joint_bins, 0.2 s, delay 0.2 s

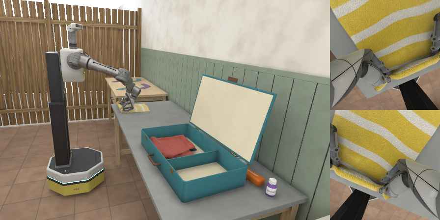R joints 68 37 -94 92 100 -66 71, 483 -83 29, -86 18 -48, 48 -4 -88, 1, tips 16 35 135, 25 52 135, 5 54 135, -11 51 131. L joints 55 37 -75 93 89 -79 73, 478 91 28, -86 -21 -47, -47 -6 88, 0, tips 16 -37 135, 26 -52 135, 5 -53 135, -11 -51 131. Torso joints 790. Base. Camera 185 -2140 685, 32 90 -30, 95 -32 5

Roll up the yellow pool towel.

126 124 132 115 135 123 119 0 128 129 128 128 128 128 128 128 128 128 128 128 129 124 130 116 133 125 121 0 128 128 127 128 128 128 128 128 128 128 128 128 128 128 128 128
